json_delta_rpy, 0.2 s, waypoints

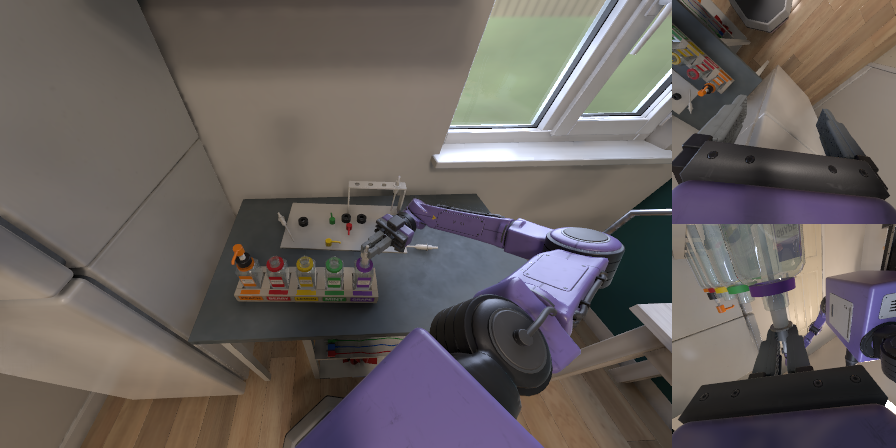R 338 -330 192, -3 100 -2, -100 -3 -1, 14. L 377 251 534, 0 0 -100, 0 100 0, 94. Base. Head -38 46. Camera 111 -48 653, 55 -43 -72, -61 -79 0

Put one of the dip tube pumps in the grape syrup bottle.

{"right": {"position": {"x": 0.2, "y": 0.0, "z": -23.9}, "rotation": {"roll": -1.1, "pitch": 0.4, "yaw": 0.3}, "grip": 0.00}, "left": {"position": {"x": 2.6, "y": -1.2, "z": -0.6}, "rotation": {"roll": 0.0, "pitch": 0.1, "yaw": 0.0}}}
